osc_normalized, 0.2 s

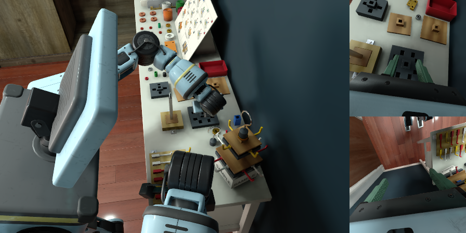R 388 -189 1182, 0 0 -100, 0 100 0, 110. L 538 394 917, -2 64 -76, 100 2 0, 46. Base. Camera 342 -451 1837, 6 66 -75, 99 -13 -3

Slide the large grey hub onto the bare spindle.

[0.000, 0.000, 0.000, 0.000, 0.000, 0.000, -1.00, 0.000, -0.001, -0.055, 0.000, 0.000, 0.000, 0.16, 0.000, 0.000, 0.000]
